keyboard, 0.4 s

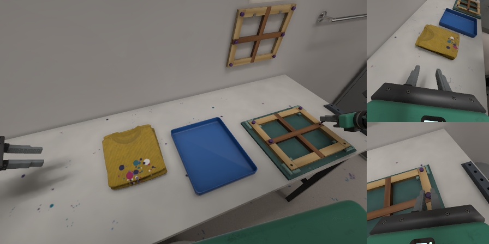R 612 505 503, -16 67 72, 98 0 22, 14. L -435 429 267, 61 68 41, 57 -1 -82, 43. Base. Camera 571, 0 72 69, 100 0 0

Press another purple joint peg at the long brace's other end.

R> f11 w1 x14
